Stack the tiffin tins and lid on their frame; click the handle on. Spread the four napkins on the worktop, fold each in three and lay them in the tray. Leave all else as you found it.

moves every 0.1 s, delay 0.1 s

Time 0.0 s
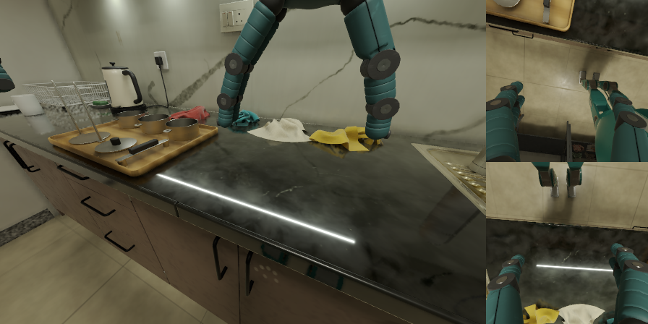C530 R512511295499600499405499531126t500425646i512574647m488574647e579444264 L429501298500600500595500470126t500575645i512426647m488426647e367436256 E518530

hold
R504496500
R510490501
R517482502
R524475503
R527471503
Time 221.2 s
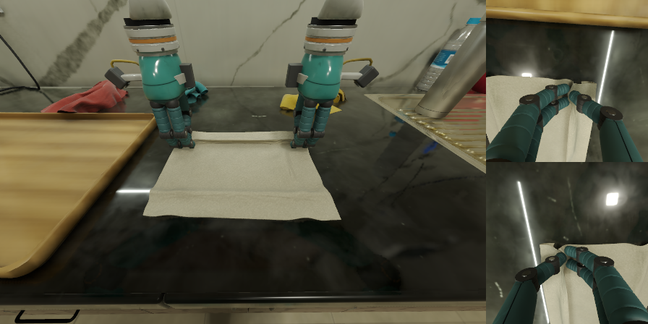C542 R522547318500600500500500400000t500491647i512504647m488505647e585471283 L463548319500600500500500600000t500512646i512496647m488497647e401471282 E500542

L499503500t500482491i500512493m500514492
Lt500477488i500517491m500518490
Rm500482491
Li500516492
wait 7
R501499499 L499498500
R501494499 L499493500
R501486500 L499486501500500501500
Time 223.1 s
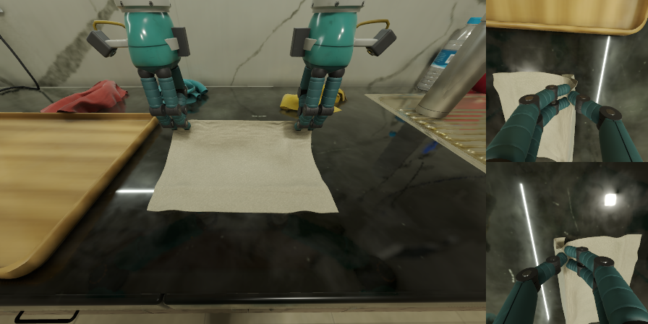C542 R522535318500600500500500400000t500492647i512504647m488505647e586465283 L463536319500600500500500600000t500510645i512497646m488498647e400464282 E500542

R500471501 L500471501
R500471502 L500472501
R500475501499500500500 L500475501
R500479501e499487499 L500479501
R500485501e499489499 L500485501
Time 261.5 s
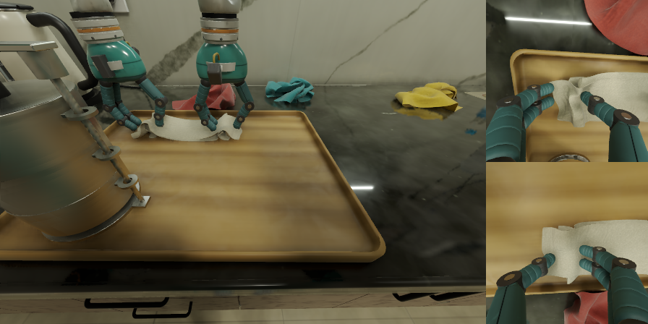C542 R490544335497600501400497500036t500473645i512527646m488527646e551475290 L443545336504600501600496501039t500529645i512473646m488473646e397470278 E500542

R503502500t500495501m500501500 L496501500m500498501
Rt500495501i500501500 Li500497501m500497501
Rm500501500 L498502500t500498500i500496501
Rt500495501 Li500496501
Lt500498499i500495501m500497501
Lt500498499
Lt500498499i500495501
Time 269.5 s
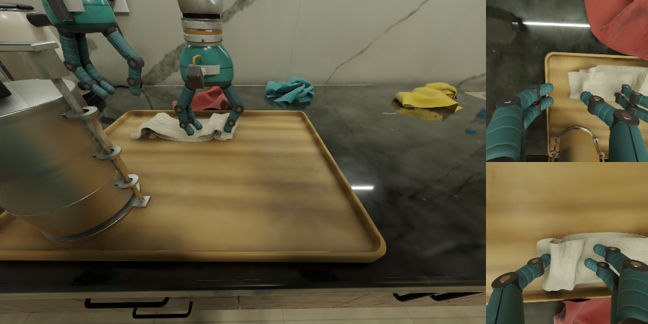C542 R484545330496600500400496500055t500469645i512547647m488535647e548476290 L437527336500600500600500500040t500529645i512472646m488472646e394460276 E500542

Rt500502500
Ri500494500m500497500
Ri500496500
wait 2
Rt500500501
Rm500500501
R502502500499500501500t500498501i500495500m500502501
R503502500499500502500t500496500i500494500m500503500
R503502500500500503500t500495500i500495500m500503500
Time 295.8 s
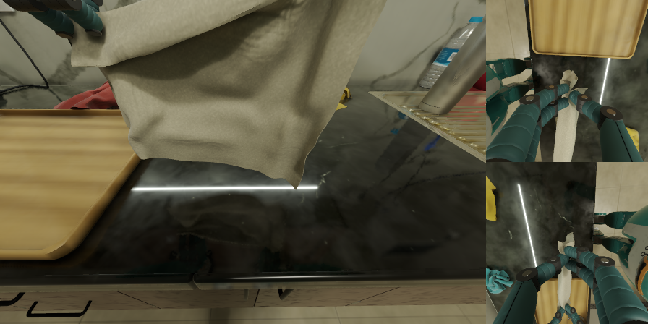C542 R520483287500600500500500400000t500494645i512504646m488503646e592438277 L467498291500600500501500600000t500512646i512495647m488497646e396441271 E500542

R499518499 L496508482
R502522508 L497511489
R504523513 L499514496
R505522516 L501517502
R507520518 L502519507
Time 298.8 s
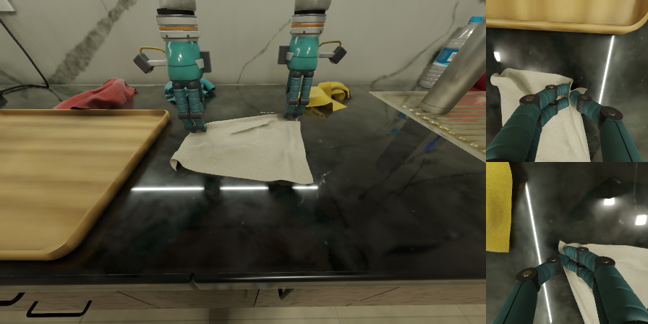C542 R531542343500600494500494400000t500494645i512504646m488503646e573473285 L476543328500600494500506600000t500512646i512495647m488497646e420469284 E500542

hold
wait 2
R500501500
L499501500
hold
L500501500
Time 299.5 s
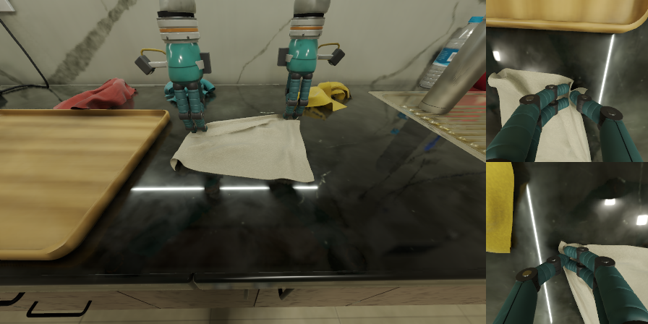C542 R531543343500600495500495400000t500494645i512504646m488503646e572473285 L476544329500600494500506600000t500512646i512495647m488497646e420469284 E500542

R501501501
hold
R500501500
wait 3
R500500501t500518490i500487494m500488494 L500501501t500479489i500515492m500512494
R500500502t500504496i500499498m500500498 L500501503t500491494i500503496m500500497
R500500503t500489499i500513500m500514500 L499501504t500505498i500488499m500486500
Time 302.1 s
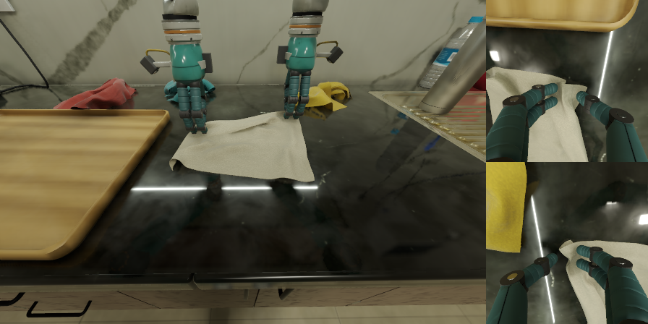C542 R531541346500600497499497400028t500477645i512522646m488522646e570472286 L476544333500600495500505600028t500523645i512478647m488478647e423470285 E500542

R492485484503500500500
R487490475504500500500 L500500500498500500500
R484494469504500501500
R483497467503500501500
R482499466502500500500e510496497 L500501500498500501500
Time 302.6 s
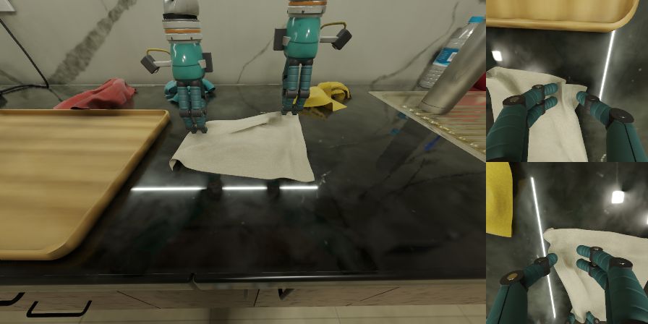C542 R526535336500600504499504400028t500477645i512522646m488522646e581469284 L476544333500600493500507600028t500523645i512478647m488478647e424470285 E500542

R482499465502500500500
R482498465503500500500 L500501500498500500500
R482500466503500500500 L500501500
R481499468502500500500 L500501500499500500500
R478499471502500500500 L500501500498500500500
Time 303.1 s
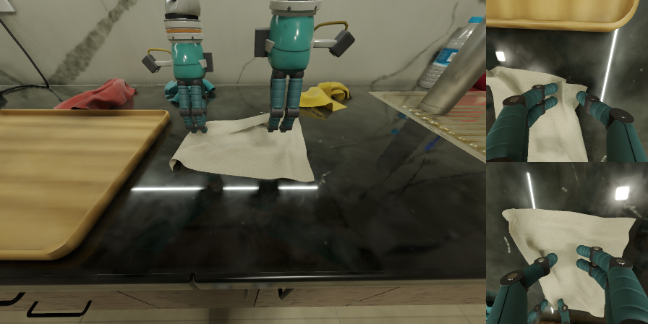C542 R516534317500599510499510401028t500477645i512522646m488522646e584468283 L476544333500600490500510600028t500523645i512478647m488478647e425470285 E500542

R472500480
R467501487 L500501500498500500500
R464502492500500500500
R463502495
R464504496 L500501500498500500500
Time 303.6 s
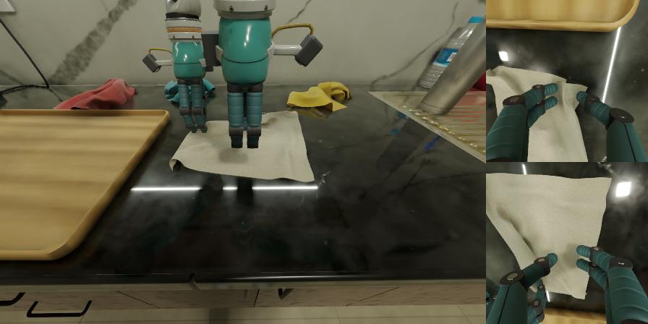C542 R500534306500599512499512401028t500477645i512522646m488522646e573470285 L476544333500599488500512599028t500523645i512478647m488478647e427471286 E500542

R467507496 Lt500501501
R476511497
R486514499 L500501500499500500500
R495515500 L500501500
R499513500
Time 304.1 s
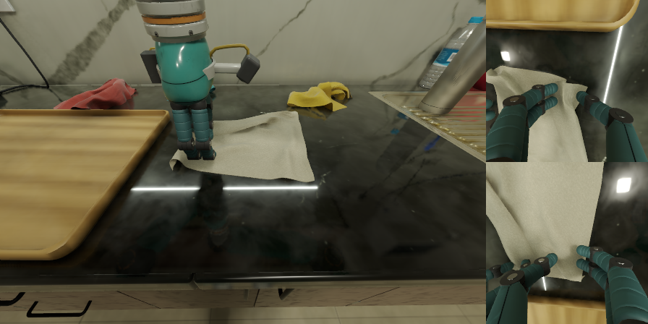C542 R485539305500599512499512401028t500477645i512522646m488522646e558473286 L476544333500599486500514599028t500523646i512478647m488478647e428471286 E500542

R500507500 L500501500499500500500
R500502500
Lt500502500
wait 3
R500499500
R500498500
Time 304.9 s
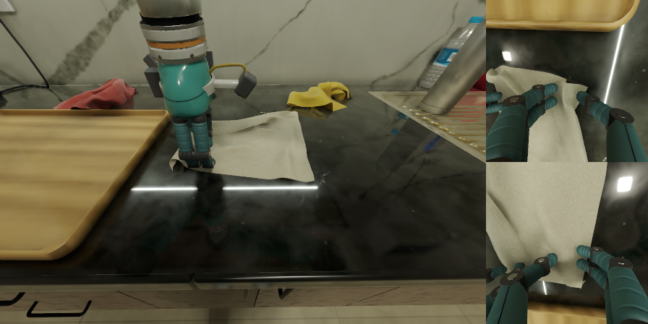C542 R484542305500599512499512401028t500477645i512522646m488522646e558475286 L476544333500599485500515599028t500523645i512478647m488478647e428471286 E500542

hold
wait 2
Lt500502501
R500501500
R500502500 L500502500
R500503501
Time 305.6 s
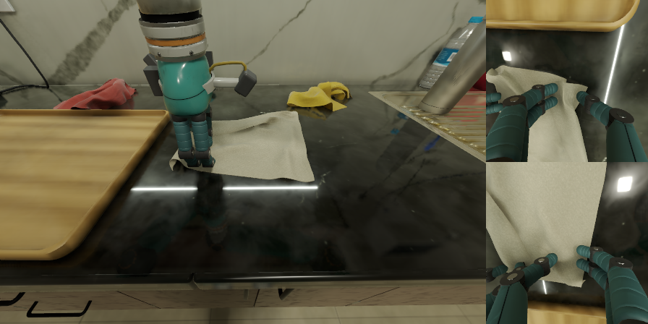C542 R484542305500599512499512401028t500477645i512522646m488522646e558475286 L476544333500599485500515599028t500523645i512478647m488478647e428471286 E500542

hold
R500502500
R500502500
R500502500 L500501500
R500501501
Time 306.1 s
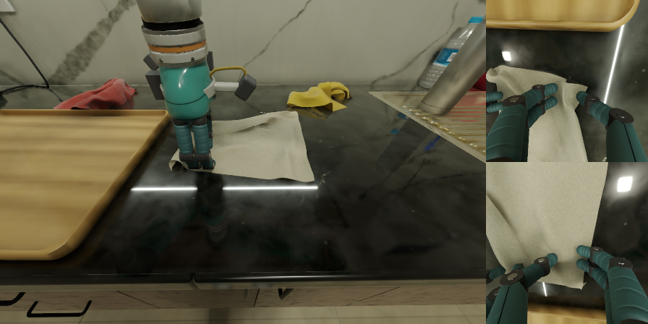C542 R484543305500599512499512401028t500477645i512522646m488521646e557476286 L476544333500599485500515599028t500523646i512478647m488478647e428471286 E500542

R500501501m500501500
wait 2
R500501500
R500501499i500500501m500501501 L499501502
R500502498 L498502504
R500502497 L498502506
R500502496m500502501 L498502507
R500502495 L497502507t500503501
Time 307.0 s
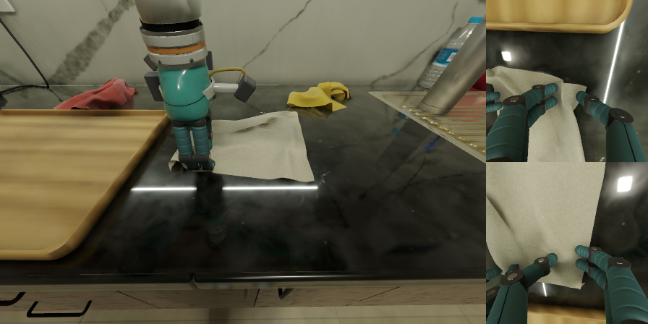C542 R484543304500599512499512401026t500477645i512520646m488520646e557476286 L475544335500599485500515599027t500522645i512478647m488478647e429471286 E500542

R500502495i500503501m500503501 L497502507
R501502495m500504501 L497502507t500504501
R501502495i500504501 L497502507
R500502495 L498502507
R500502495i500504501m500505501 L498502508t500504501
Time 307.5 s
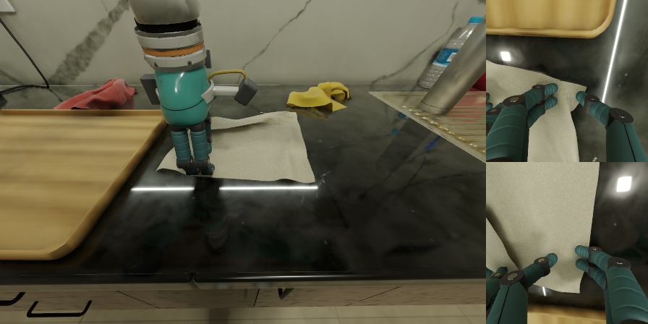C542 R484543301500599512499512401026t500477645i512520646m488521646e558476286 L474544338500599485500515599027t500522645i512478647m488478647e432471286 E500542

R500502495i500504501 L497503508
R500502495i500505501 L497503507t500505501
R500502495m500504502 L497502507
R500503495 L497502507
R500502495 L497503507
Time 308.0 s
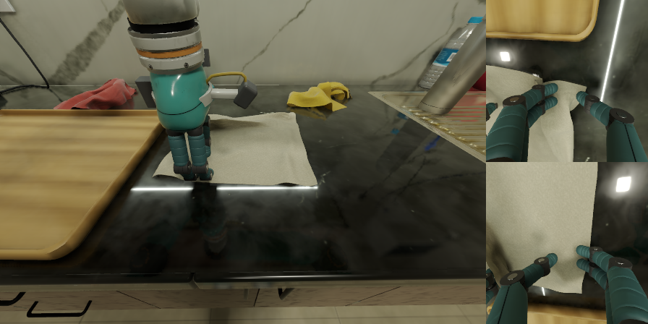C542 R484543299500599512499512401028t500477645i512522646m488522646e558476286 L472544342500599485500515599028t500523645i512478647m488478647e436472287 E500542

R500502495 L497503507
R500502496 L497502506t500505502
L498502504
hold
Ri500502501
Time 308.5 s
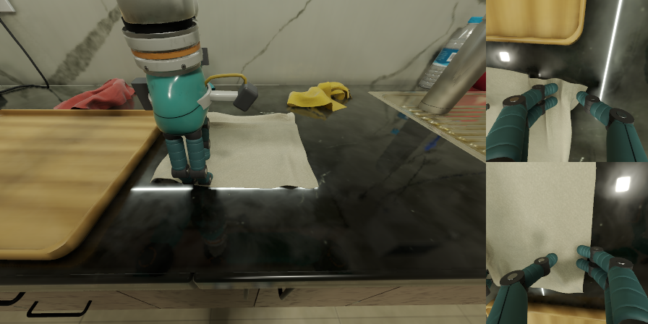C542 R484543297500599512499512401028t500477645i512523647m488522647e558477286 L471544345500599485500515599028t500523645i512478647m488478647e441472287 E500542

Rm500505501
hold
R500501500
R500496500499500500500i500501501 L499501500
R501489500498500500500 L499500500
R503483502497500500500i500499499m500499499 L500498500501500500500
R508483505497500500500i500498499m500497499 L500496500
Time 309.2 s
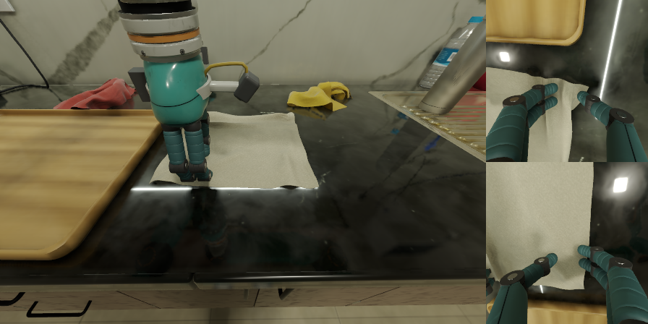C542 R485540297500600510499510400031t500477645i512524648m488526648e559475286 L471543345500599485500515599030t500525646i512478647m488478647e440472287 E500542

R516487510497500500500m500496499 L500494500501501500500t500499500
R524492514497499500500 L500493499501500500500t500497499
R530496517497500500500 L500494497502500500500t500496499
R532499518497500500500 L500495496502500500500
R533500518 L499496495502500500500
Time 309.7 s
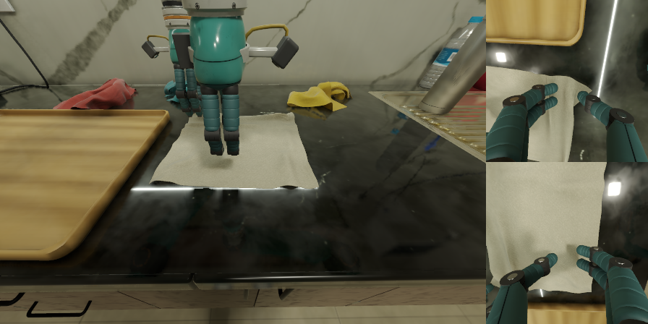C542 R497534304500600504499504400028t500477645i512522647m488522647e568472286 L471540344500599489501511599029t500524646i512478647m488478647e435469287 E500542

R533500518498500499500 L500497495502500500500
R532500519497500499500 L500497495502500500500
R529501521 L499497495502500500500
R526501525499500500500 L499497494502500500500
R523502528499500500500 L499498493502500500500
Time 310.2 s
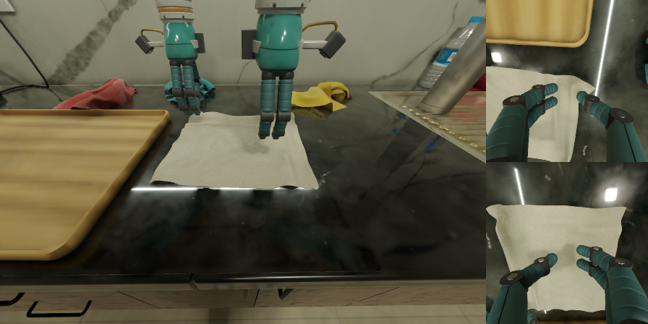C542 R512534313500600501500501400028t500477645i512522647m488522647e581471284 L471538342500600493501507600028t500523646i512478647m488478647e428467286 E500542

R521503530499500500500 L499498493502500500500
R519503530499500500500 L499499493502500500500
R516502526 L500499493
R512501521 L500500494501500500500
R509501515500500500500 L500500496
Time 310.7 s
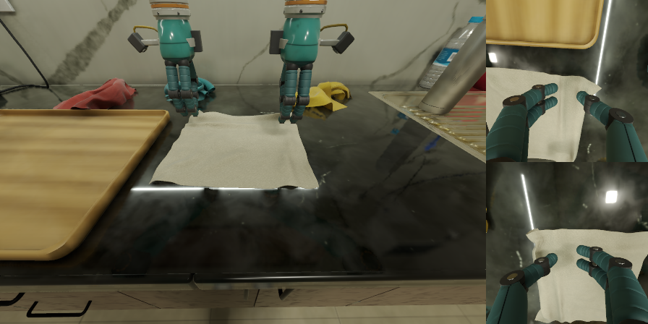C542 R524535330500600499500499400028t500477645i512522647m488522647e582471283 L471537338500600497501503600028t500523646i512478647m488478647e422466285 E500542

R506501510 L499500497501500500500
hold
L500500500
hold
hold
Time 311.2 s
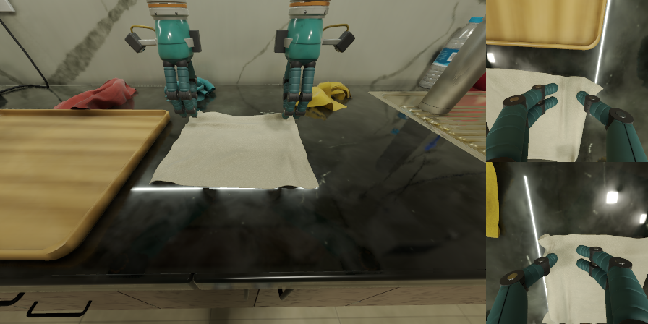C542 R527535333500600499500499400028t500477645i512522647m488522647e581471283 L471537337499600498501502600028t500523646i512478647m488478647e420465285 E500542

hold
hold
L500499500
hold
L500499500
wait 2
R501516500 L500516499
R503528499499501500500 L500529498500500499500
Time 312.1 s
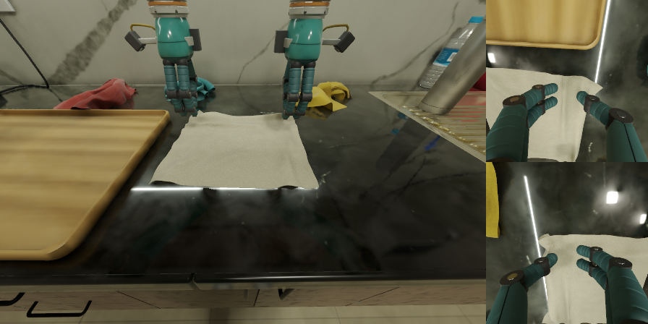C542 R527535333500600499500499400028t500477645i512522647m488522647e581471283 L471536337499600498501502600028t500523646i512478647m488478647e420465285 E500542

R502522499e498508500 L500523499
hold
R501499500 L500499500
hold
hold
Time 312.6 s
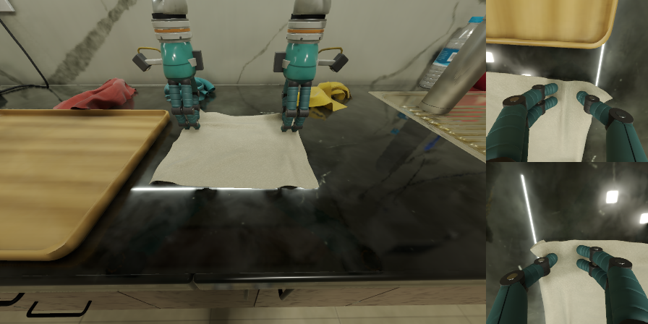C542 R527543333500600498499498400028t500477645i512522647m488522647e581474283 L471544337500600498501502600028t500523646i512478647m488478647e421469284 E500542

hold
R500501500 L500501500
R500502500 L500502500
R500503500 L500503500
R500503500 L500503500
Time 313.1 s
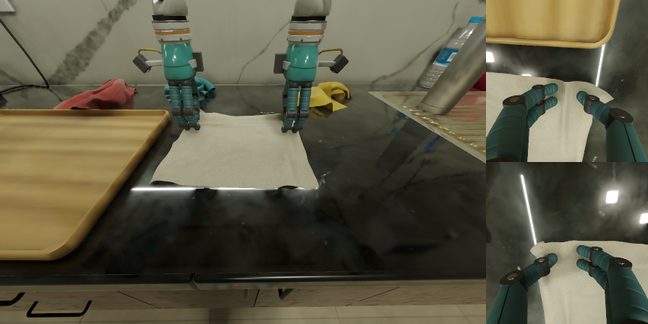C542 R527544333500600498499498400028t500477645i512522647m488522647e581474283 L471545337500600498501502600028t500523646i512478647m488478647e421470284 E500542

hold
R500503500 L500504499
R500504500
Rt500499501 Li500499500
R500503499 L500503500
hold
Li500499500
Rt500499501 Lt500501500
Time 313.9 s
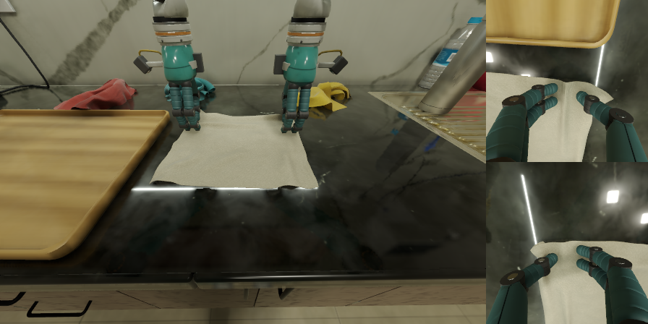C542 R527544333500600499499499400028t500477645i512522647m488522647e581475283 L471545337500600499501501600028t500523645i512478647m488478647e421470285 E500542

hold
R500503499t500504500i500495500m500495500 L500503499t500495500i500505500m500505500
R500503498t500505500 L500502498t500496500
R500502497i500495500m500495500 L500502497t500496500m500505500
R500502497t500504500i500495500m500495500 L499502497t500496500i500504500m500505500
R500502497t500504500i500495500m500495500 L499502497i500504500m500505500
R500502496t500504500i500495500m500495500 L500502497t500496501i500504501m500505500
